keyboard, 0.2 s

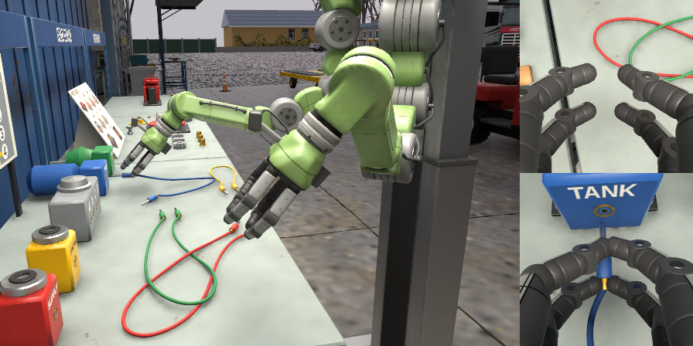R -396 362 1288, -67 73 -13, -19 0 98, 0, tips 18 -2 146, 18 6 147, -18 7 146, -18 -11 145. L -26 243 597, -64 77 2, 3 0 100, 16, tips 18 16 147, 18 -16 147, -18 -16 146, -18 16 147. Base. Camera 427, 0 28 96, 100 1 0

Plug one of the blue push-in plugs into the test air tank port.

R> a9 f2 s1 thumb 0 0 -1 index 0 -1 -2 middle 0 -1 -2 ring 0 1 -2
